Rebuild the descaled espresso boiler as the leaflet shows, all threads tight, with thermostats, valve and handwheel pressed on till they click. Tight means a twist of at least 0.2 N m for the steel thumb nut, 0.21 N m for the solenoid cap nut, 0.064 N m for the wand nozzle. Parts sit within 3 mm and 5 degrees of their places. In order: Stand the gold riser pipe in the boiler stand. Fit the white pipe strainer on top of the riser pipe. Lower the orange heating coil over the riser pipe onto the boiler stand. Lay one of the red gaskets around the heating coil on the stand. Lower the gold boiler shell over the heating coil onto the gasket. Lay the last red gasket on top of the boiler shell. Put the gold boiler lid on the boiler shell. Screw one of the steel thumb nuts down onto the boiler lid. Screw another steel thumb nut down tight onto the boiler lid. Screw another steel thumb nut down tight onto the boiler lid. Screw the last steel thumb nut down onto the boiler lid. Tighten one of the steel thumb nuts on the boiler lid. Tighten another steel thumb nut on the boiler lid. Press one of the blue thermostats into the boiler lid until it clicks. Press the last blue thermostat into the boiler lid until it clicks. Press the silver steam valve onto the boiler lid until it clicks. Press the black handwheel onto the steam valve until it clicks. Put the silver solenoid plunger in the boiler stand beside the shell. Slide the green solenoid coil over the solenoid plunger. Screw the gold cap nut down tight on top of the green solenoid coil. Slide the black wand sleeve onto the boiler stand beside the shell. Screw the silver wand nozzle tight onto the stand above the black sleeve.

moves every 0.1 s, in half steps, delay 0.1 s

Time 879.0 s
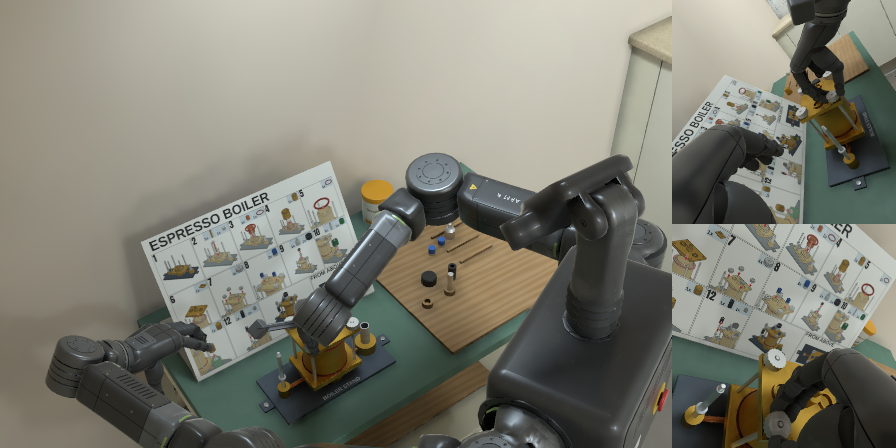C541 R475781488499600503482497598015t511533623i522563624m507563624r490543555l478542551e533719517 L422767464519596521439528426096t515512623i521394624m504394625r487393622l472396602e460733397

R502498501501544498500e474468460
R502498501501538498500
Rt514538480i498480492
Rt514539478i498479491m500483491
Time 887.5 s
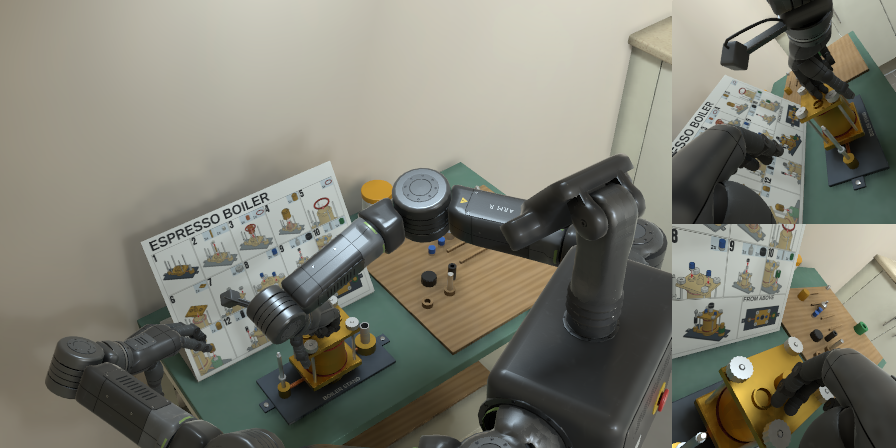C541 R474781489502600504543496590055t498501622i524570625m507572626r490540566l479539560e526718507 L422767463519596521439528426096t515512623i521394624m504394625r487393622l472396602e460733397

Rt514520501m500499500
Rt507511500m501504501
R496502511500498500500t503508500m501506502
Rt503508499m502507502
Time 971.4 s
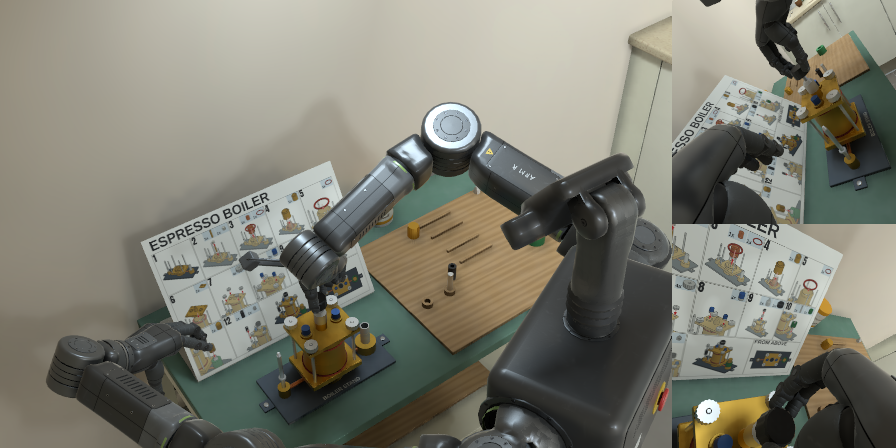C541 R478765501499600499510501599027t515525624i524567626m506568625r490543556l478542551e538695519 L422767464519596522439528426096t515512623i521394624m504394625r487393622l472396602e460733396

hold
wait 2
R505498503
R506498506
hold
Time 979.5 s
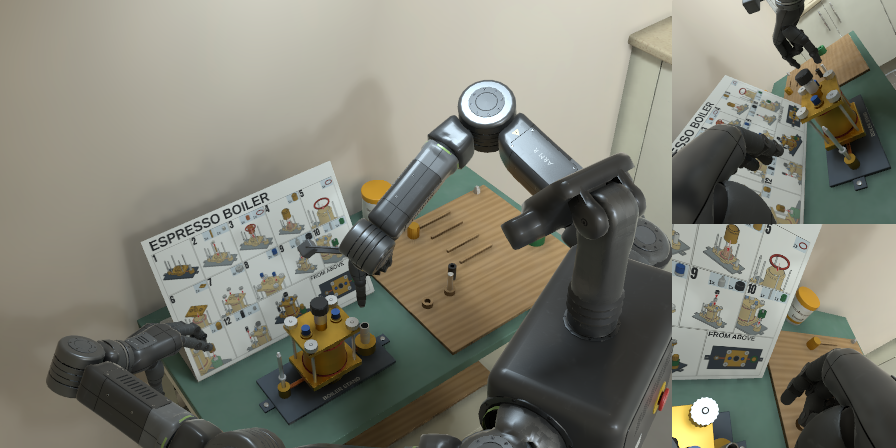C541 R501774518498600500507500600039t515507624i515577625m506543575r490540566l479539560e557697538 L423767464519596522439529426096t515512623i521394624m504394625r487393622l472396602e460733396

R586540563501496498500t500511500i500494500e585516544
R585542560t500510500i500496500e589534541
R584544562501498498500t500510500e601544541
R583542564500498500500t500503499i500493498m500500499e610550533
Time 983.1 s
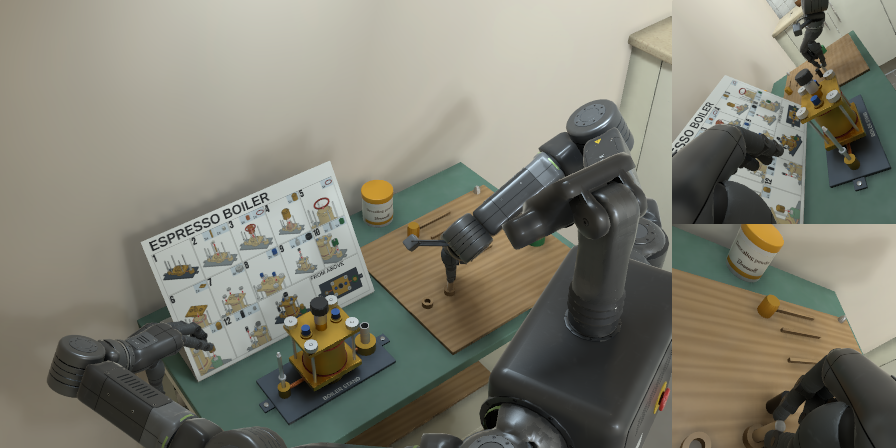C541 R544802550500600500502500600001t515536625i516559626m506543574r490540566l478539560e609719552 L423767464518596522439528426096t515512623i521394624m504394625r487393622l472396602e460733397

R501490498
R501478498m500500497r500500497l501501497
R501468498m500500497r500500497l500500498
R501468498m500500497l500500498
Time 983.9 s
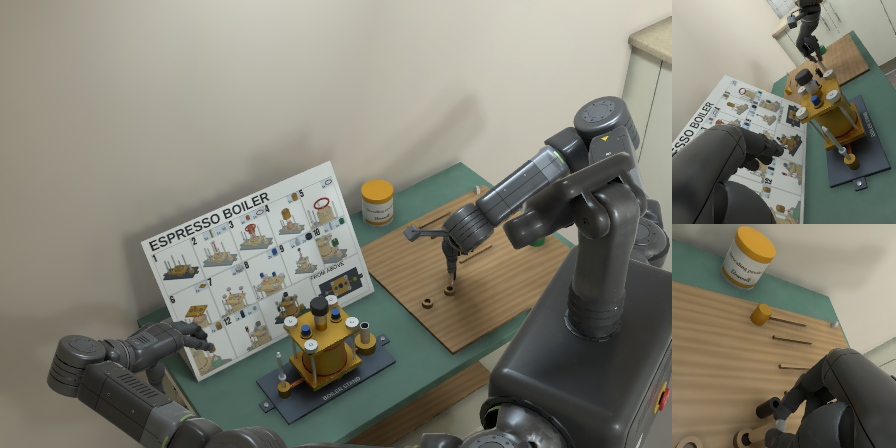C541 R544796550500600500502500600000t515537624i516559625m506544568r490540559l479540554e612717552 L423767464518596521439528426096t515512623i521394624m504394625r487393622l472396602e460733397

hold
R493484492500498500500m500501498r500501499l500501499
R482472483
R456468464501496498500e446486506
R432474445501494498500e409486506
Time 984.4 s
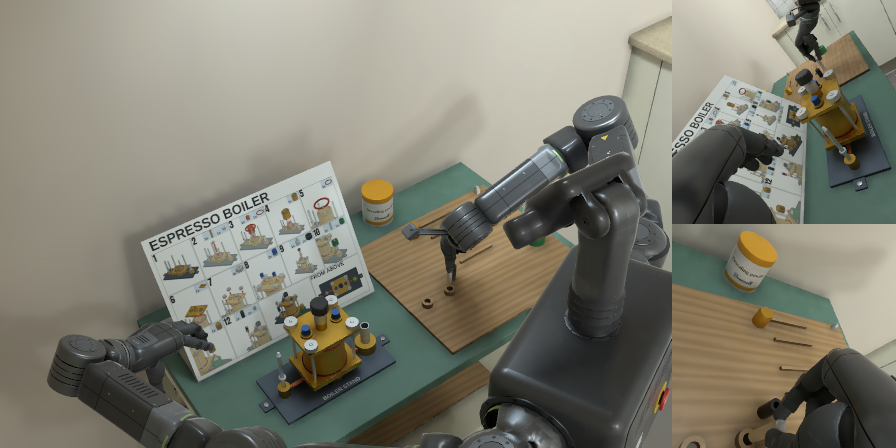C541 R543794549500600500501500600000t515537624i516559625m506545565r490542558l478541552e610717552 L423767464518596521439528426096t515512623i521394624m504394625r487393622l472396602e460733397

R414478433501490498500e389488501
R412480429500490500500e385490492
R413478427500490500500e387488484
R414476428502492501500
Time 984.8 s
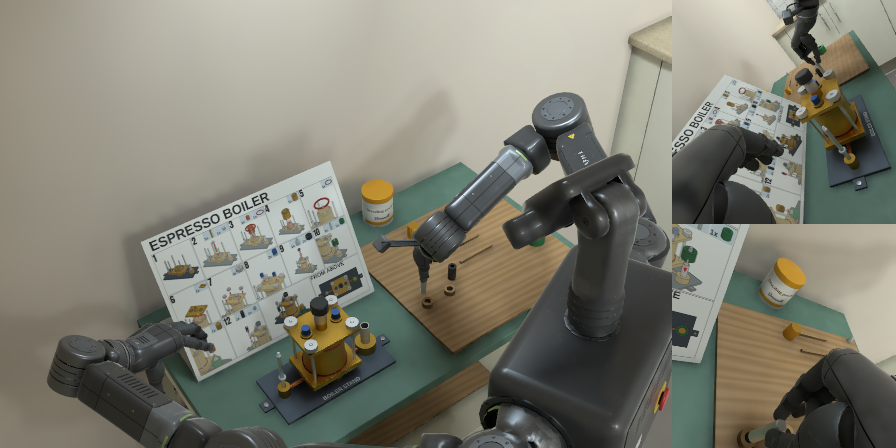C541 R527789537500600501495499600000t515537624i516559625m506545564r490542558l478541552e589714552 L423767464519596521439528426096t515512623i521394624m504394625r487393622l472396602e459733397

R411476426502490501500
R414480428500490500500
R422480435500492500500e409494458
R436482447500494500500
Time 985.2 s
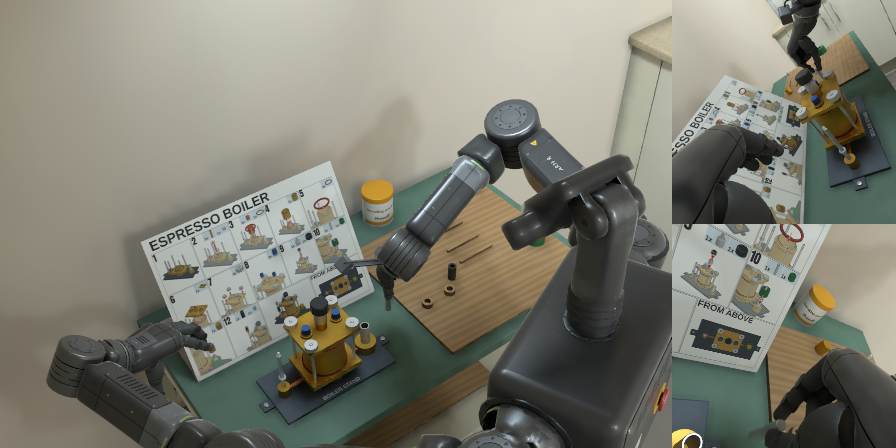C541 R508785522500600501489499599000t515537624i516559625m506545564r490542558l478541552e567713546 L423767464518596522439528426096t515512623i521394624m504394625r487393622l472396602e459733396

R459490467
R480502482500496500500
R494506494
R500508500
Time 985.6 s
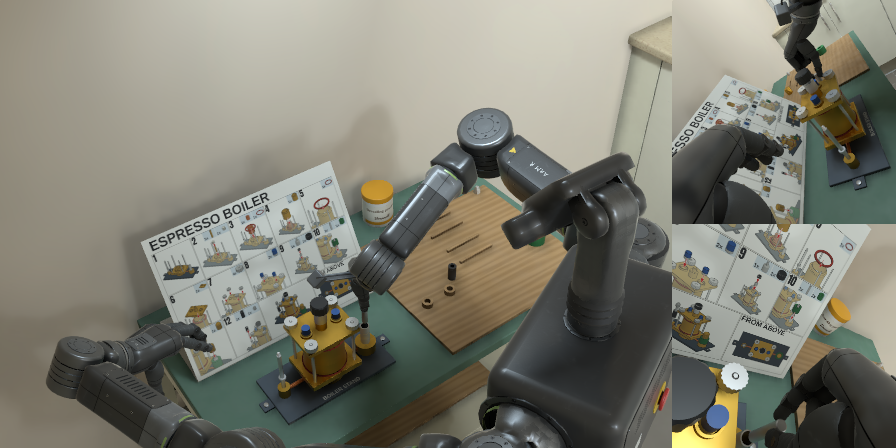C541 R498784514501600502485498599000t515537624i516559625m506545564r490542558l478541552e557713540 L422768464519596522439528426096t515512623i521394624m504394625r487393622l472396602e460733397

R502506501
R503502499
hold
hold
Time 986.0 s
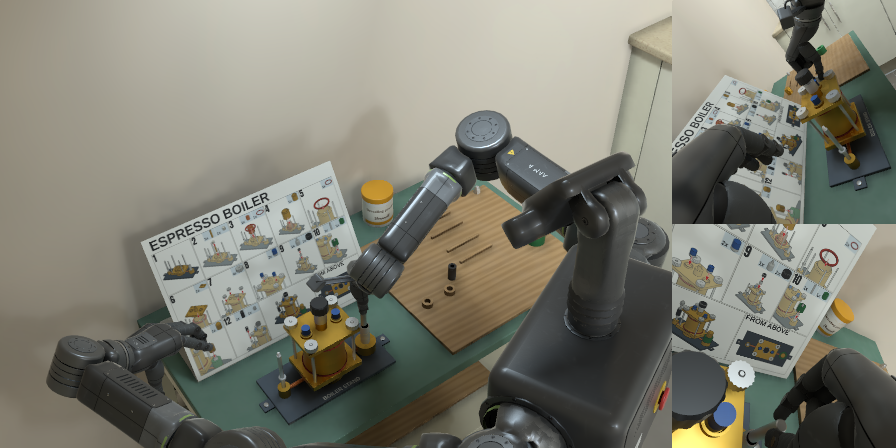C541 R498785514501600502485498599000t515537624i516559625m506545564r490542558l478541552e556714540 L423767464519596522439528426096t515512623i521394624m504394625r487393622l472396602e460733397

hold
hold
hold
R503498502
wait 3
R503500499
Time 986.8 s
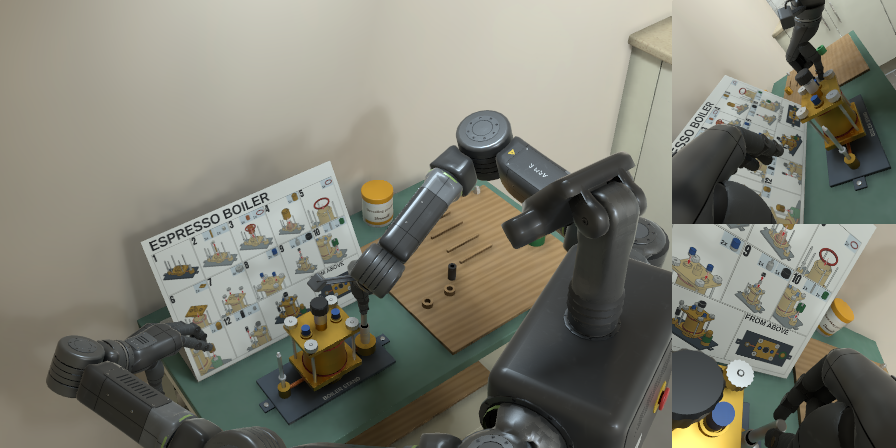C541 R498785514501600502485498599000t515537624i516559625m506545564r490542558l478541552e556714540 L423767464519596522439528426096t515512623i521394624m504394625r487393622l472396602e460733397

R503502499
R503508499
R503512499
R503520499
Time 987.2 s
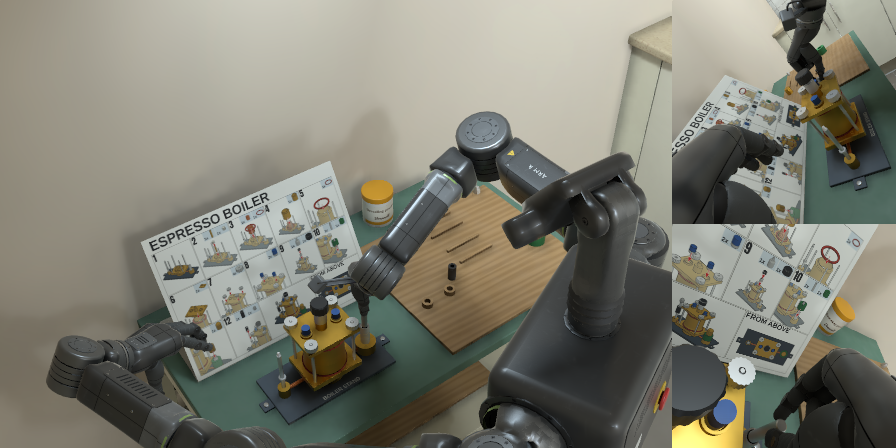C541 R499787514501600502485498599000t515537624i516559625m506545564r490542558l478541552e556714540 L423767464519596522439528426096t515512623i521394624m504394625r487393622l472396602e460733397

R503526499
R503536499
R503542499e491518495
R501534498
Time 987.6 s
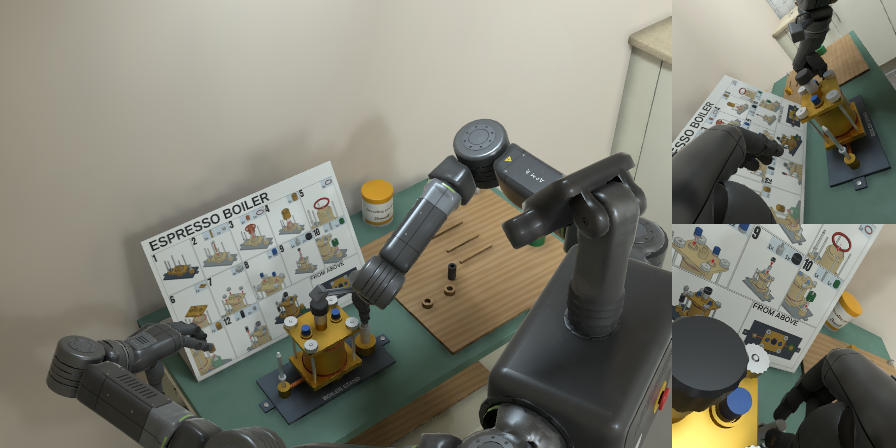C541 R499793514501600502485498599000t515537624i516559625m506545564r490542558l478541552e556718540 L423767464519596522439528426096t515512623i521394624m504394625r487393622l472396602e460733397

R500522500
hold
R503502499
hold
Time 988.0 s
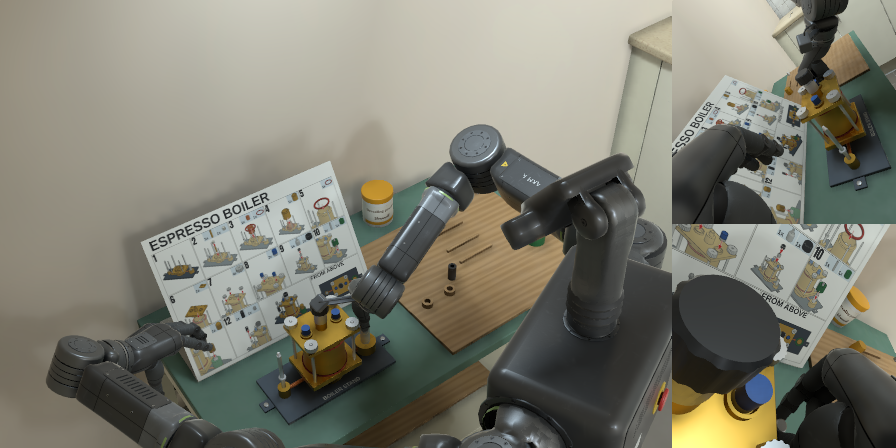C541 R498798514501600502485498599000t515537624i516559625m506545564r490542558l478541552e555720539 L423767464519596522439528426096t515512623i521394624m504394625r487393622l472396602e460733396

R503498499
hold
Rt500503499i500497499
Rt500501500i500499500
Rt500499500i500501500
Rt500498500i500502500
Rt500498500i500502500
Rt500497500i500503500
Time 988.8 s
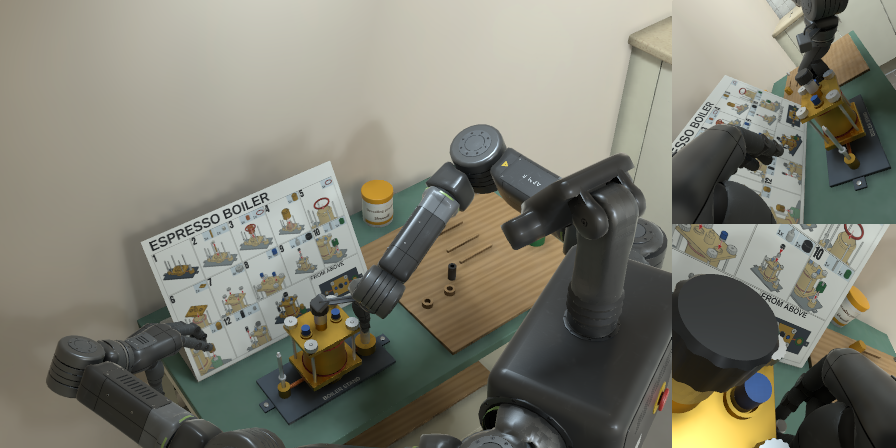C541 R499798514501600502485498599003t515535625i516561626m506545564r490542558l478541552e555720539 L423767464519596522439528426096t515512623i521394624m504394625r487393622l472396602e460733396

Rt500495500i499504500m500500502r500500502l500499502
Rt500495500i499502500m500497504l501497503
Rm500498505r500499506l501498504
Rm500500503l501498503
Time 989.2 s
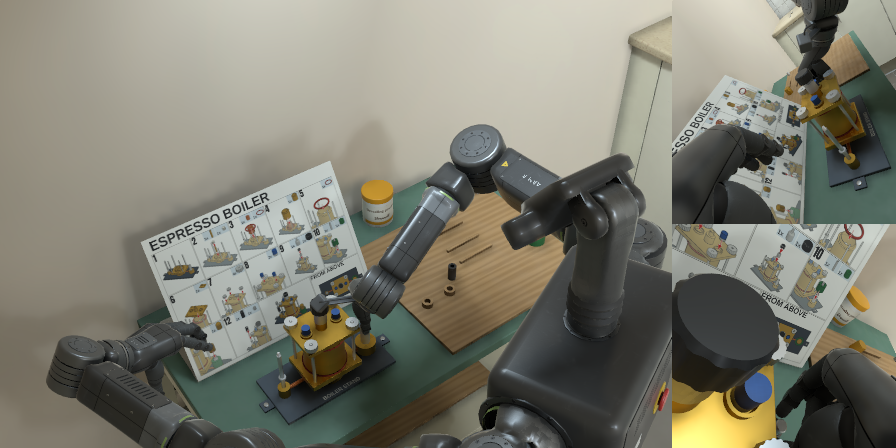C541 R499798514501600502485498599009t515530625i515564626m506543567r490542560l479539554e555720539 L423767464519596522439528426096t515512623i521394624m504394625r487393622l472396602e460733396

Rm500500502r500499505l500500502
Rm500500502l500500502
Rm500500502
Rm500500502l500500502
Rm500500502
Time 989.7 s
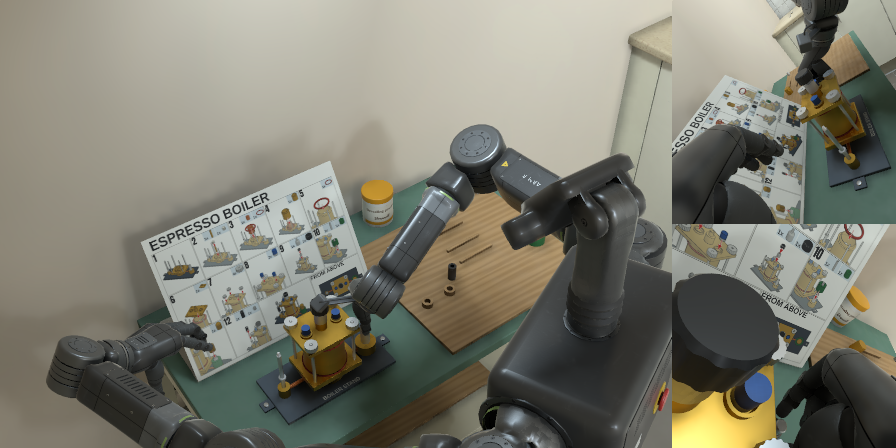C541 R499798514501600502485498599010t515529625i515565626m507543571r490540566l479539558e555720539 L423767464519596522439528426096t515512623i521394624m504394625r487393622l472396602e460733396

R503496499t500498500i500502500m500500502
R503480499t500492500i500507500m500500502
R507464504t500487500i500513500m500501502
R535468524500502504500t500486500i500514500
R567486547500502509500
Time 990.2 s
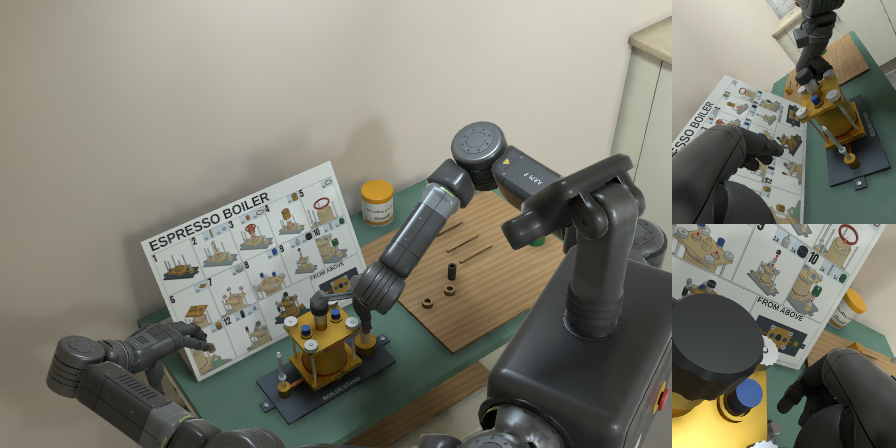C541 R499794514501600502485498599020t515522625i515571626m507543573r490540566l479539559e556719540 L422767464519596522439528426096t515512623i521394624m504394625r487393622l472396602e460733396

R589500567499500511500e609494551
R596508571498500512500e625490548
R597510571498500512500
R598510570498502512500
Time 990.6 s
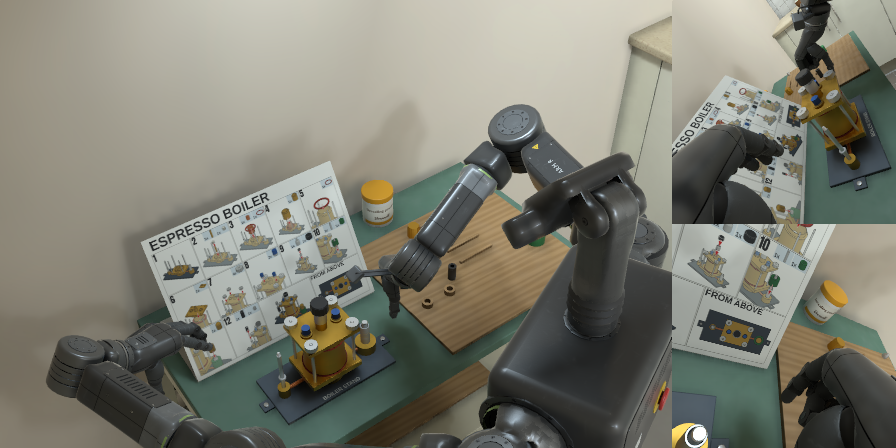C541 R514793526493600501485498599034t515513625i515581626m507543574r490540566l479539559e576716549 L423767464519596522439528426096t515512623i521394624m504394625r487393622l472396602e460733397

R597508569499502511500
R597510569499502511500e655502498
R597510569498500512500
R596510571498500512500
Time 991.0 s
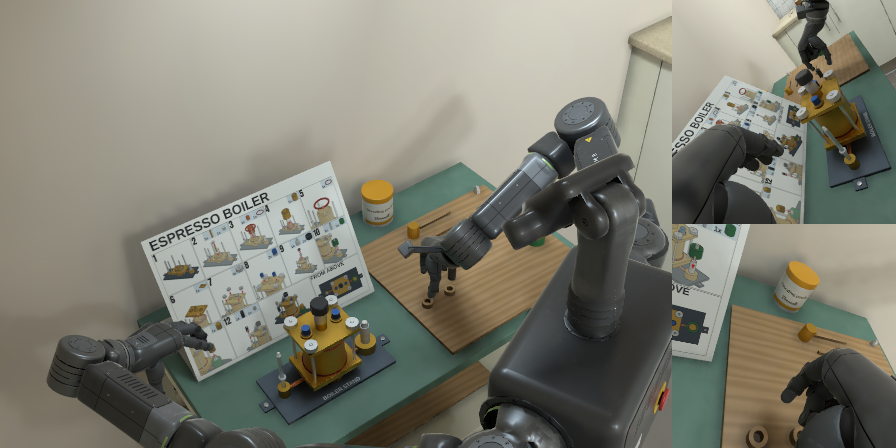C541 R534796541485599499486499599034t515513625i515581626m507543574r490540566l479539559e607718552 L423767464519596522439528426096t515512623i521394624m504394625r487393622l472396602e459733397

R598512570499502513500
R597510569500502512500
R598508570499502511500
R596508571498500512500
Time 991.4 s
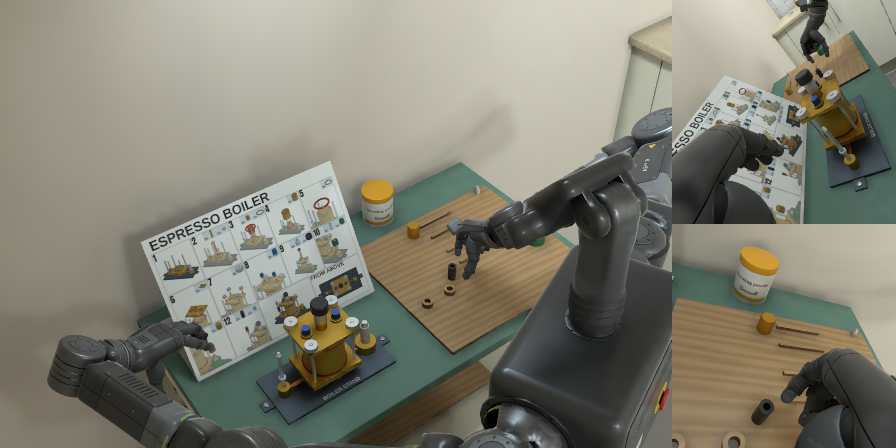C541 R553798555476597498487499599034t515513625i515581626m507543574r490540566l479539559e639719542 L423767464518596522439528426096t515512623i521394624m504394625r487393622l472396602e460733397

R596510571498500512500
R595510568499502513500
R595508568499502513500
R593508567498502512500
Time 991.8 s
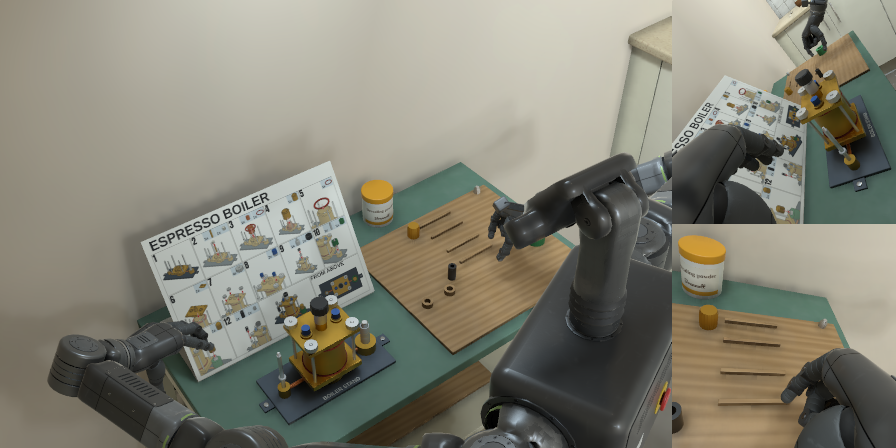C541 R573801570468595496487500599034t515513625i515581626m507543574r490540566l479539559e659719528 L423767464518596522439528426096t515512623i521394624m504394625r487393622l472396602e460733397

R590508565499500511500
R583508561499500511500
R561504546500500509500
R542502531
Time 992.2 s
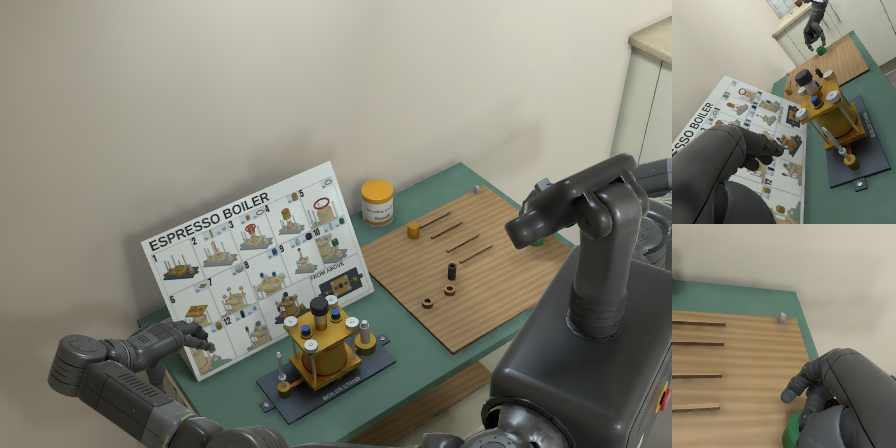C541 R591803584460592495488500599035t515513625i515581626m507543574r490540566l479539559e664715522 L423767464518596522439528426096t515512623i521394624m504394625r487393622l472396602e460733397

R519498515501502503500
hold
hold
hold
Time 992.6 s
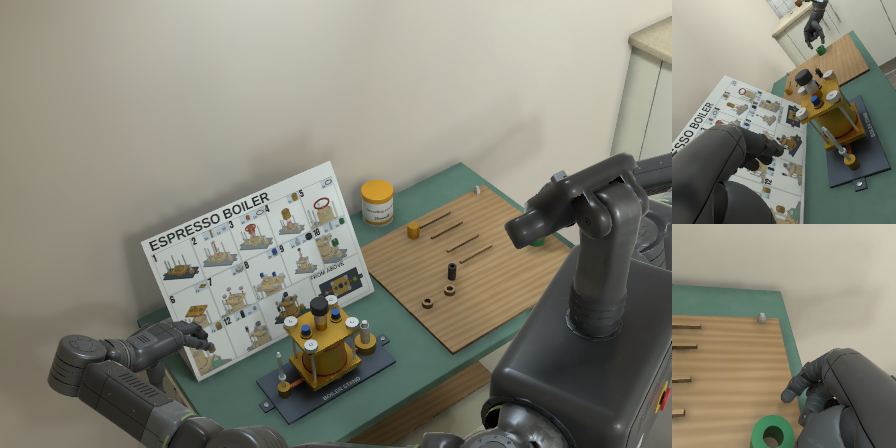C541 R597803588458591495488500599035t515513625i515581626m507543574r490540566l479539559e664713522 L423767464518596522439528426096t515512623i521394624m504394625r487393622l472396602e460733397

R499498497
hold
R498498496
R496498495
hold
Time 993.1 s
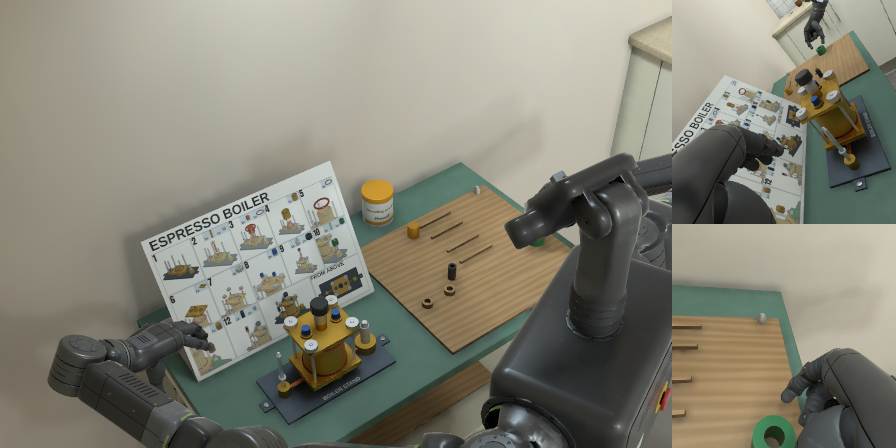C541 R597803588458591495489500599035t515513625i515581626m507543574r490540566l479539559e664713522 L423767464518596521439528426096t515512623i521394624m504394625r487393622l472396602e460733397

R499498497
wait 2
R502510497
R504520498
R501524498
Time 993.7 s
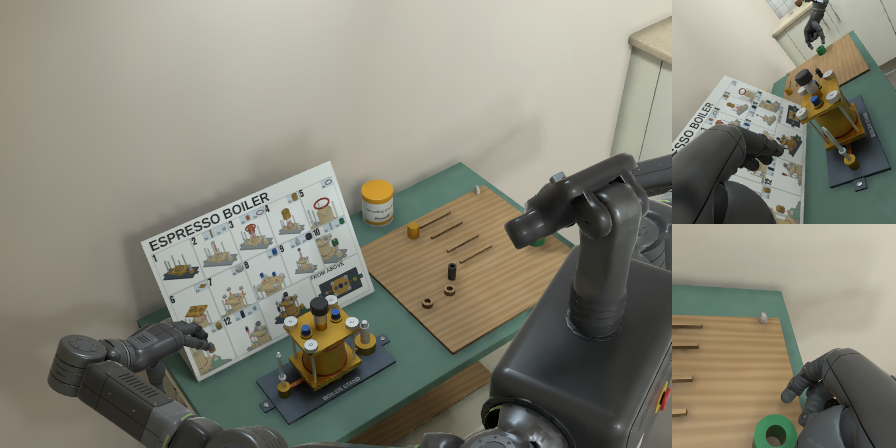C541 R597804588458591495489500599035t515513625i515581626m507543574r490540566l479539559e664714522 L423767464518596522439528426096t515512623i521394624m504394625r487393622l472396602e460733397

R501522498
R499514497
hold
hold
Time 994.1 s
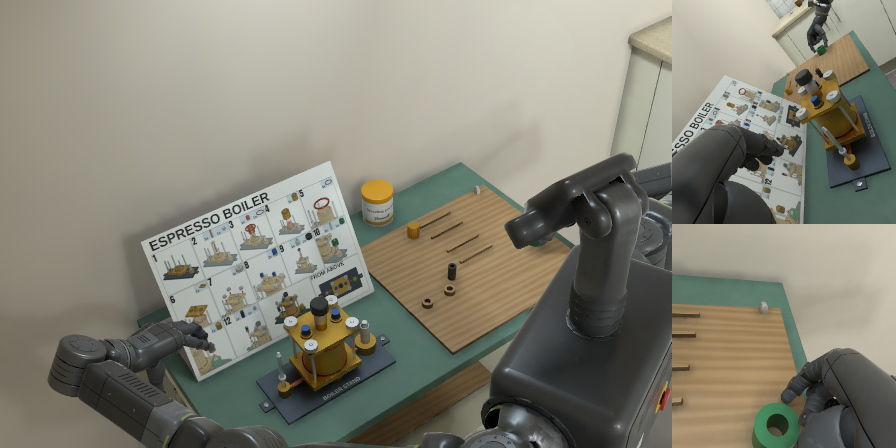C541 R597809588458591495489500599035t515513625i515581626m507543574r490540566l479539559e664718522 L423767464518596521439528426096t515512623i521394624m504394625r487393622l472396602e460733397

hold
hold
hold
R500496500
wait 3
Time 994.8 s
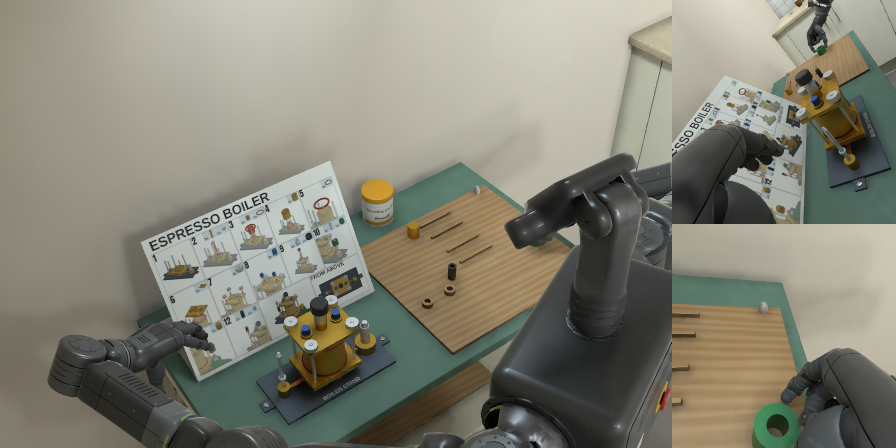C541 R597809588458591495489500599035t515513625i515581626m507543574r490540566l479539559e664717522 L423767464518596521439528426096t515512623i521394624m504394625r487393622l472396602e460733397

Rt500506500i500495500
hold
Rt500506500i500495500
Rt500505500i500494500
Rt500504500i500494500
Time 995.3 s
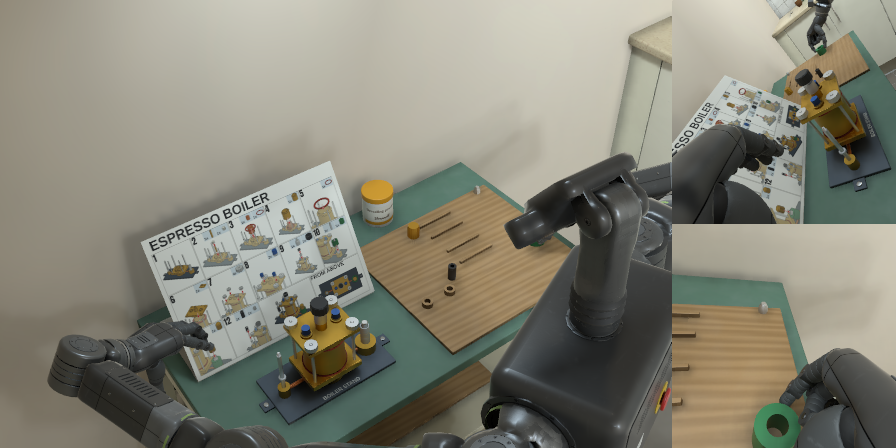C541 R597809588458591495489500599026t515519625i515575626m507543574r490540566l479539559e664717522 L423767464518596522439528426096t515512623i521394624m504394625r487393622l472396602e460733397

Rt500501500i500494500
Rt500504499i500495499
Rt501511498i501490498m500500497r500500498l500501498
Rt501516496i502486496r500500497l501501497
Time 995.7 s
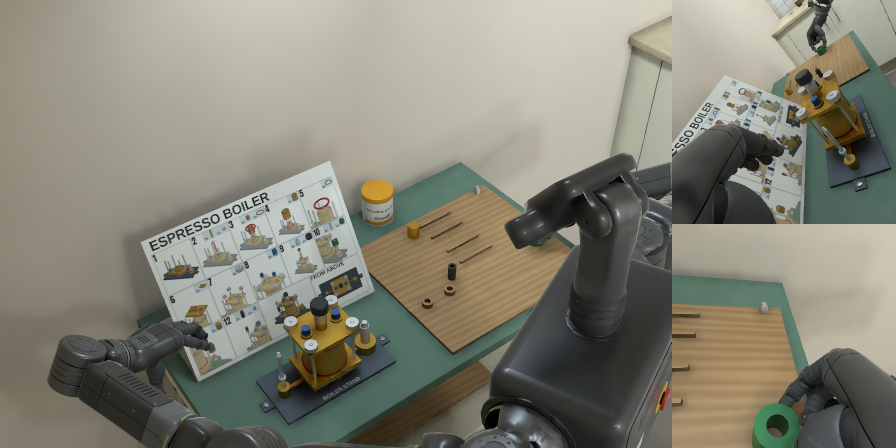C541 R597809588458591495489500599024t515519625i515572626m507543574r490540566l479539559e664717522 L423767464518596521439528426096t515512623i521394624m504394625r487393622l472396602e460733397

Rt501515497m500500497
R499490497t501516497i502485497m500500497r500500497l501501498
R498476499m500500497r500500497l500500498
R499468497m500500497l500500498
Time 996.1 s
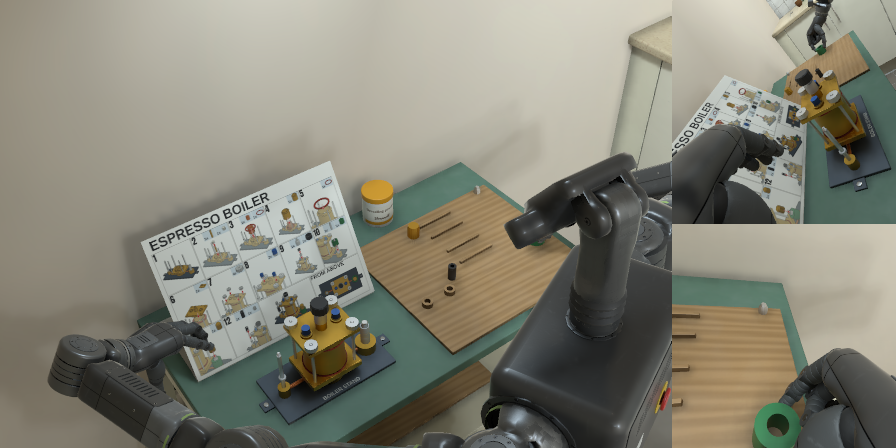C541 R597808588458591495489500599022t515521624i515572625m507544570r491540562l479540556e664717522 L423767464518596521439528426096t515512623i521394624m504394625r487393622l472396602e460733397

R499466497m500500497r500500497l500500498
R501474498
R501484498m500500497r499501497l500501498
hold
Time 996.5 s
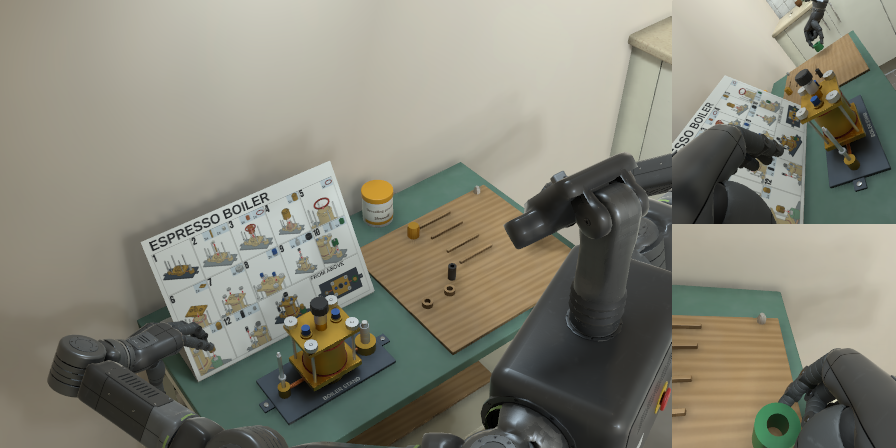C541 R597803588458591495489500599022t515521624i515572626m507544566r491540559l479540553e664713522 L423767464518596522439528426096t515512623i521394624m504394625r487393622l472396602e460733397

hold
Rm500501498r500501499l500501499
R498498496
R486494488
R470490476r500501499l500500499
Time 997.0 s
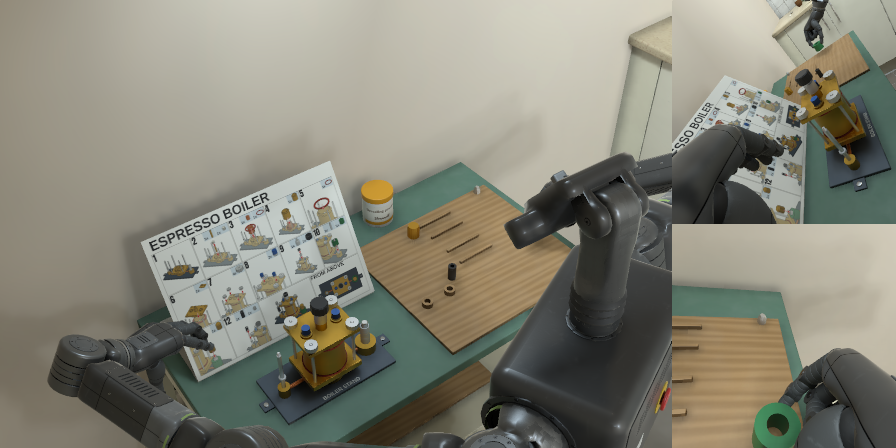C541 R597803588458591495489500599023t515521624i515572626m507545563r490542557l478542551e664712521 L423767464518596521439528426096t515512623i521394624m504394625r487393622l472396602e460733397

R447486460500498500500
R429484446
R418480437
R414478433
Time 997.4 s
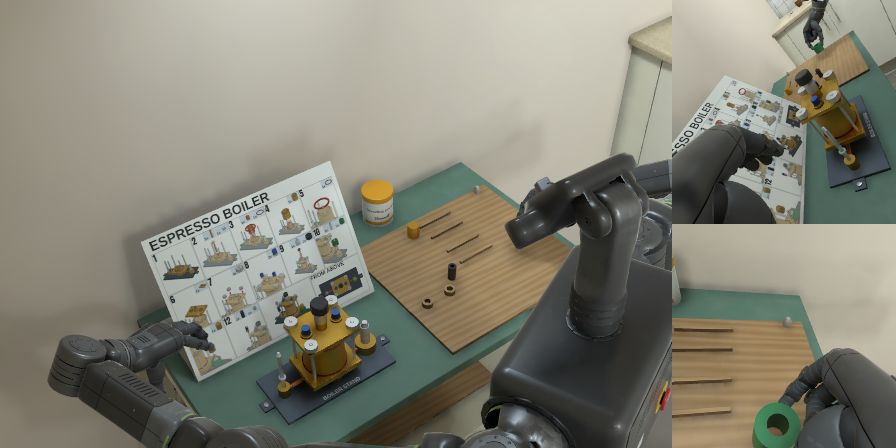C541 R585800579458591495488500599023t515521624i515572626m507545563r490542556l478542551e665716520 L423767464518596521439528426096t515512623i521394624m504394625r487393622l472396602e460733397

R411478431
R411480433500498500500e469520538
R411480433
R411480433
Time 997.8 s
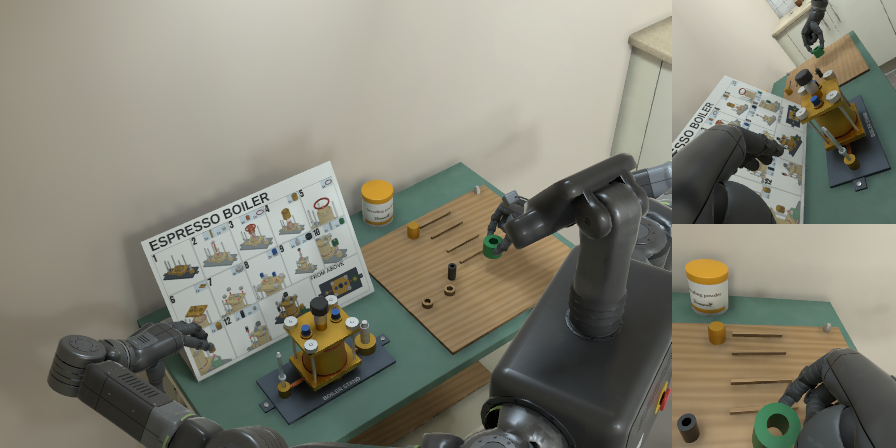C541 R567797566458591495487500599023t515521624i515572626m507545563r490542556l478542551e661720525 L423767464518596521439528426096t515512623i521394624m504394625r487393622l472396602e460733397

R412480432
R411478431500498500500
R412480432
R411480431
